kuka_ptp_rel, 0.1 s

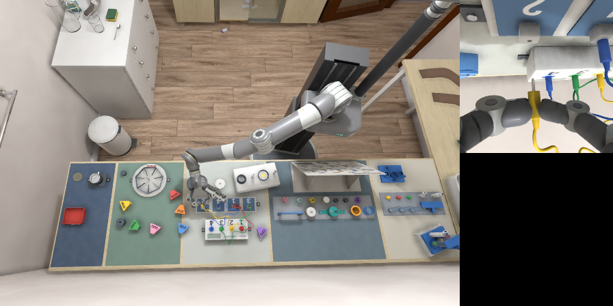R joints 45 100 -56 38 91 106 123, 605 -539 876, 78 35 -52, -33 94 12, 5, tips 0 -16 157, 30 126 156, 0 12 162, -30 126 155. Torso joints 900. Base. Camera 765 -396 2279, -33 -3 -94, -18 98 3

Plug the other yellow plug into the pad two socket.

PTP_REL {A1 -0.06, A2 0.00, A3 0.23, A4 0.37, A5 0.18, A6 0.10, A7 -0.35}
GRIP(0.0)
